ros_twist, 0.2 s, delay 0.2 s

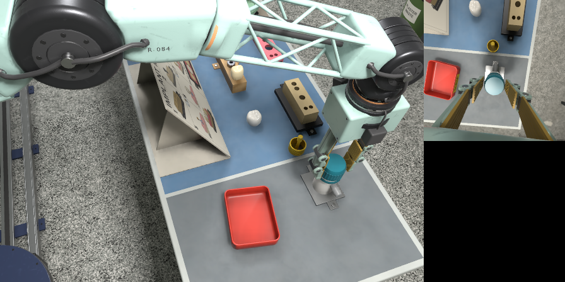R 1100 -157 109, 0 0 -100, 100 -5 0, 67. Camera 689 -492 858, 18 53 -83, 95 -31 1

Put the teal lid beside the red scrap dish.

twist: {linear: {x: 0.000, y: 0.000, z: 0.000}, angular: {x: 0.00, y: 0.00, z: -0.02}}
gripper: {position: 0.027}
